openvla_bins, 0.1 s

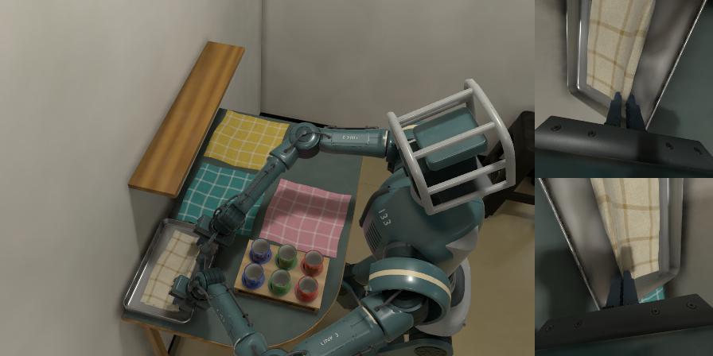R -201 198 1469, -50 43 75, -83 -48 -28, 2. L -247 348 1345, -51 44 74, 83 49 28, 9. Base. Camera 2064, 2 -62 -78

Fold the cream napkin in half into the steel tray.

128 128 128 128 128 128 70 128 128 128 128 128 128 70 128 128 128
